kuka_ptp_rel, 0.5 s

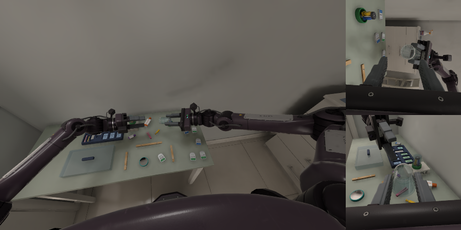R joints 76 60 -111 107 7 22 -120, 500 -41 187, 28 93 -25, 96 -27 8, 37. L joints 31 53 -42 94 -45 34 -60, 508 91 186, 15 -96 -23, -6 -24 97, 54. Torso joints 711. Base. Head -9 50. Camera 132 -12 668, 64 -10 -77, -15 -99 0

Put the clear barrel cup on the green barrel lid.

R: PTP_REL {A1 23.51, A2 -18.92, A3 -6.25, A4 -11.20, A5 -38.18, A6 -4.98, A7 -0.10}
R: GRIP(0.4)
L: PTP_REL {A1 11.19, A2 7.98, A3 -5.23, A4 15.03, A5 -12.16, A6 -32.88, A7 0.81}
